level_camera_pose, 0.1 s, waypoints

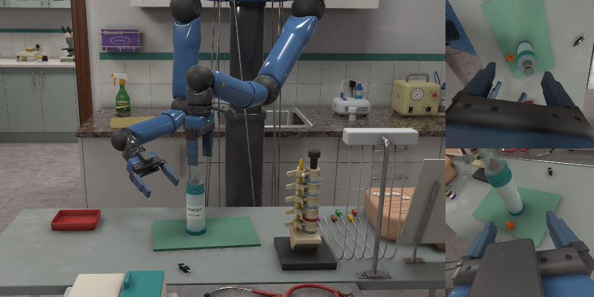R -182 512 1368, 63 49 -61, -74 11 -67, 94. L -61 400 1311, 0 100 0, -40 0 -92, 84. Base. Camera 634, 0 28 96, 100 -1 0
R455628592563549439426511433094 L485600578500600500460500408084 B500500500

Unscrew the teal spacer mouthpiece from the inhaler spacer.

R464628587568535436430503428094 L484601577500600500431500428081
